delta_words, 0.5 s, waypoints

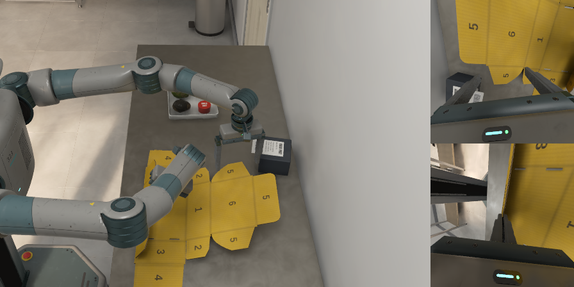R -159 1257 1011, -50 86 -1, 86 50 1, 3. L 124 1192 1155, 0 100 0, -96 0 -28, 128. Base. Camera 1316, 3 69 72, 100 -4 0

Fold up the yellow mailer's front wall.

R left 48 up 2 near 2 tipright 44 close 3 L right 1 down 1 tipaway 0 B500500500
